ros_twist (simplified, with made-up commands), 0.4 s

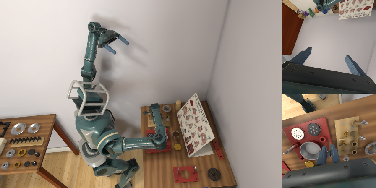R 452 -143 903, 1 0 -100, 51 86 1, 15. L 346 18 1596, 33 -86 -39, 91 39 -10, 110. Base. Camera -5 -880 2212, 30 61 -73, 84 -53 -10

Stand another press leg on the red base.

right_twist: {linear: {x: -0.049, y: -0.034, z: -0.029}, angular: {x: 0.00, y: 0.00, z: 0.00}}
right_gripper: {position: 0.000}
left_twist: {linear: {x: 0.000, y: 0.000, z: 0.000}, angular: {x: 0.00, y: 0.00, z: 0.00}}
left_gripper: {position: 0.110}
cmd_vel: {linear: {x: 0.000, y: 0.000}, angular: {z: 0.000}}
